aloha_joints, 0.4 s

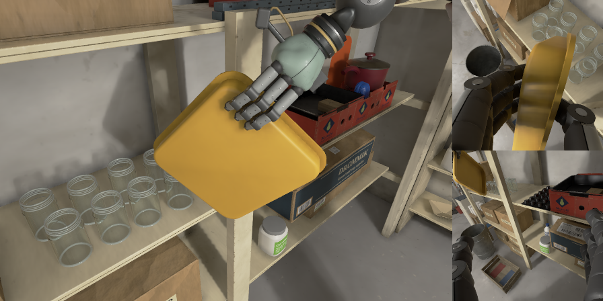R joints 45 45 -18 114 -65 31 165, 484 -59 1260, -1 99 -17, 99 -1 -13, 126, tips 0 -75 145, 23 74 147, 0 74 147, -23 74 147. L joints 139 9 50 118 55 14 -72, 38 728 1376, -11 71 -70, 99 10 -6, 0, tips 0 10 144, 23 -5 146, 0 -6 146, -23 -8 146. Torso joints 785. Camera -403 717 1568, 85 8 -52, 8 -100 -1
[2.422, 0.155, 0.873, 2.064, 0.966, 0.252, -1.248, 0.00, 0.000, 0.010, 0.144, 0.023, -0.005, 0.146, 0.000, -0.006, 0.146, -0.023, -0.008, 0.146, 0.789, 0.786, -0.318, 1.998, -1.130, 0.542, 2.877, 1.00, 0.000, -0.075, 0.145, 0.023, 0.074, 0.147, 0.000, 0.074, 0.147, -0.023, 0.074, 0.147, 0.785]

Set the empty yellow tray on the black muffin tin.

[2.453, 0.091, 0.878, 2.084, 0.977, 0.472, -1.019, 0.00, 0.000, -0.014, 0.131, 0.023, 0.015, 0.134, 0.000, 0.009, 0.139, -0.023, 0.008, 0.139, 0.789, 0.786, -0.319, 1.998, -1.129, 0.542, 2.877, 1.00, 0.000, -0.075, 0.145, 0.023, 0.074, 0.147, 0.000, 0.074, 0.147, -0.023, 0.074, 0.147, 0.785]
